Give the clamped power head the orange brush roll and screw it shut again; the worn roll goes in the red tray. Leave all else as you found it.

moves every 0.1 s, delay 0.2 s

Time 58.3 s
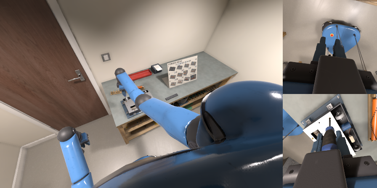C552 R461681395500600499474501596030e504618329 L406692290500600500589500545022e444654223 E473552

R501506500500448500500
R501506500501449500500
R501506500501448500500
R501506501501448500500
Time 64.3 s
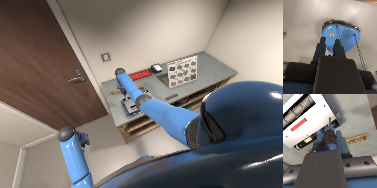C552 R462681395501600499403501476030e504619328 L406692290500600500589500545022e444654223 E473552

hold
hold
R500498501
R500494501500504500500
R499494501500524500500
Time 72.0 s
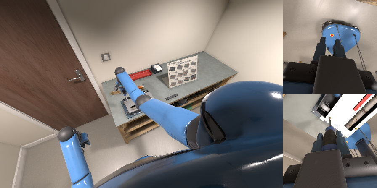C552 R462679395500600500589500455030e504620327 L406692289500600500589500545022e444654222 E473552

R500500500500553500500
R500503499500533500500
R500506499500508500500
R500504500500478500500
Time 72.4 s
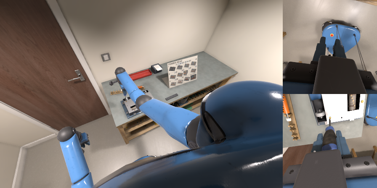C552 R462680395500600500531500405030e504620327 L406692289500600500589500545022e444654222 E473552

R499502501501454500500
R499501501501444500500
R499501501500443500500
R500501501500443500500
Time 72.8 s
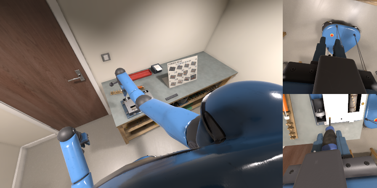C552 R462681395500600500567500426030e504620327 L406692290500600500589500545022e444654223 E473552

R500501501500443501500
R500501500501444501500
R499501500501443500500
R499501500501443500500
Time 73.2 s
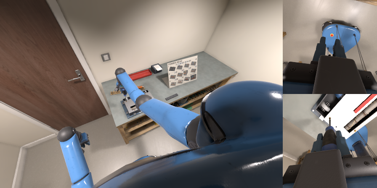C552 R462681395500600500600500504030e504620327 L406692289500600500589500545022e444654222 E473552

R499502501500443500500
R499502500500443500500
R499502500501443500500
R499502500501443501500
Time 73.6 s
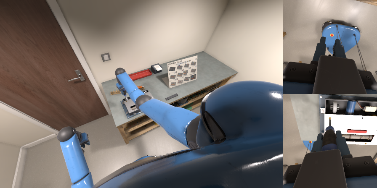C552 R461681395500600499562500579030e504619328 L406692290500600500589500545022e444654223 E473552

R500502500500443501500
R500502500500443500500
R500502500500443500500
R500502500501443500500
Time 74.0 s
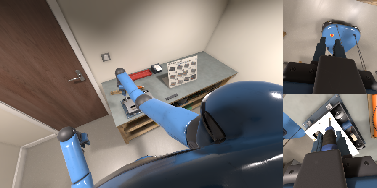C552 R461681395500600499479501598030e504619328 L406692290500600500589500545022e444654223 E473552

R501502500501443500500
R501502500501443500500
R501502500501444500500
R500502501501443500500
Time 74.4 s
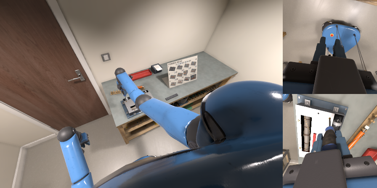C552 R461681395500600499412501547030e504619328 L406692290500600500589500545022e444654223 E473552

R500502501500447500500
R500502501500467500500
hold
hold
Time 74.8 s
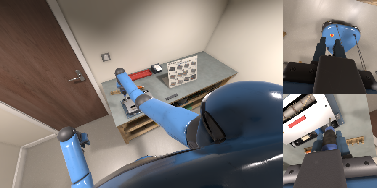C552 R461681395501600499404501471030e504619328 L406692290500600500589500545022e444654223 E473552

R500502500501500501500
hold
hold
R500498501
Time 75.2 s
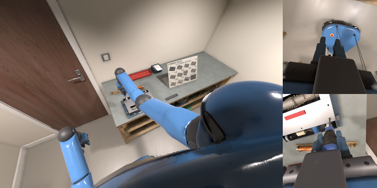C552 R462681395501600499406501466030e504619328 L406692290500600500589500545022e444654223 E473552

R500494501500505500500
R499494501500525500500
R499497500500546501500
R500499499500555501500
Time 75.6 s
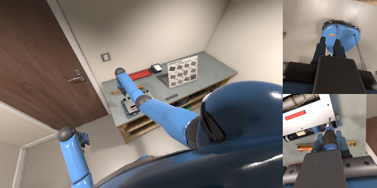C552 R462680394501600499404500474030e504619327 L406692289500600500589500545022e444654222 E473552

R500499499500556500500
R500499500500557500500
R500499500500557500500
R500499500500557500500
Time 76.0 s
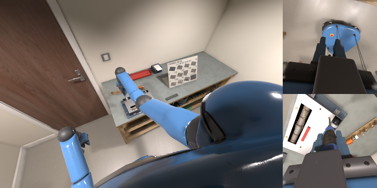C552 R461679394500600500415500553030e504620327 L406692289500600500589500545022e444654222 E473552

R499499501499557500500
R500499501499557500500
R500499500500557500500
R501500500500557500500
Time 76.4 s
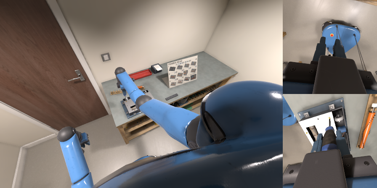C552 R461679395499600499486500599030e504619327 L406692289500600500589500545022e444654222 E473552

R501500500500556500500
R500499500500557500500
R500499500500557500500
R500499500500557500500
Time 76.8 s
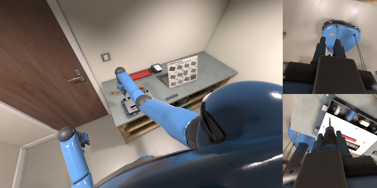C552 R461679395500600500567500575030e504619327 L406692289500600500589500545022e444654222 E473552

R501500500500557501500
R501500500500557501500
R501499499500556500500
R500499499500556500500
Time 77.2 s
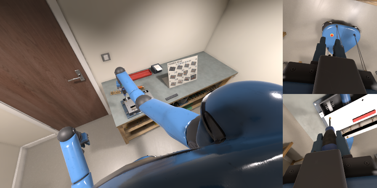C552 R462679395500600500600500497030e505620327 L406692289500600500589500545022e444654222 E473552

R500500499500557500500
R501500500500557500500
R501499500500553500500
R500503500500533500500
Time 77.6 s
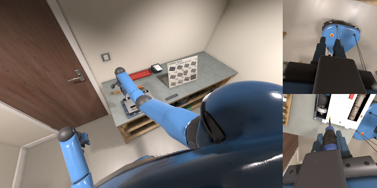C552 R462679395500600500562500422030e504620327 L406692289500600500589500545022e444654222 E473552

R500506499500508500500
R500504499501478500500
R500502500501454501500
R499501501500445500500
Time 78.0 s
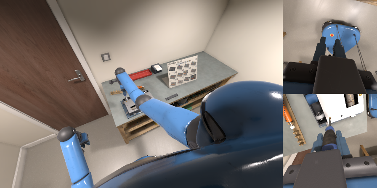C552 R462681395501600500533500406030e504620327 L406692289500600500589500545022e444654222 E473552

R499501501500443500500
R499501501500443500500
R499501501500443501500
R499501500500443501500
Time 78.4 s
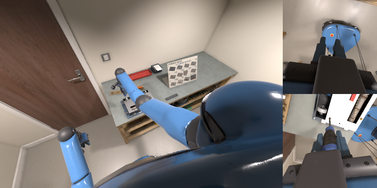C552 R462681395501600501592500461030e504619327 L406692290500600500589500545022e444654222 E473552

R499501500501443501500
R499501500501443500500
R499501500500443500500
R499502500500444500500
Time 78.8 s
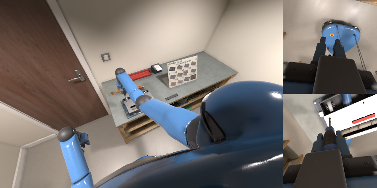C552 R461681395500600500589500546030e504620327 L406692290500600500589500545022e444654222 E473552

R499502500500444500500
R500502500500443501500
R500502500500442501500
R500502499500443500500
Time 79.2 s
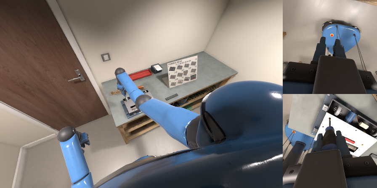C552 R461681395500600500523500597030e504619328 L406692290500600500589500545022e444654223 E473552

R500502499501443500500
R500502500501443500500
R500502500500444500500
R500502500500443500500
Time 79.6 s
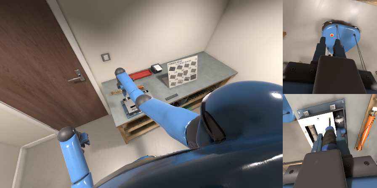C552 R461681395500600500440500580030e504619328 L406692290500600500589500545022e444654222 E473552

R501502500500443501500
R501502500500443501500
R500502500501447500500
R500502500501467500500
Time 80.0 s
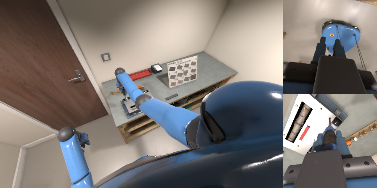C552 R462681395500600499400500507030e504619328 L406692290500600500589500545022e444654222 E473552

R500502501500489501500
R500502501
hold
R499501500
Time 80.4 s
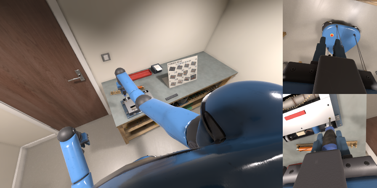C552 R462681395500600499406500466030e504619328 L406692290500600500589500545022e444654223 E473552

R499498500501500500500
R499494500501504500500
R500494500501523501500
R500497500500543501500
